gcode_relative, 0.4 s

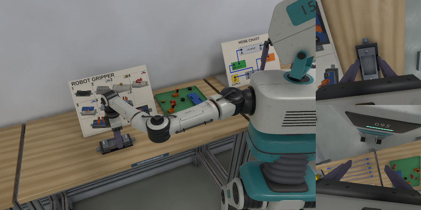R 290 -22 320, 0 0 -100, 0 100 0, 128. L 133 746 25, 0 0 -100, -92 -38 0, 68. Base. Camera -736 478 868, 81 5 -59, 3 -100 -5

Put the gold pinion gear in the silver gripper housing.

T2 G91 G1 X3.3 Y-6.5 Z33.2 A0.0 B0.0 C0.0 S35.9
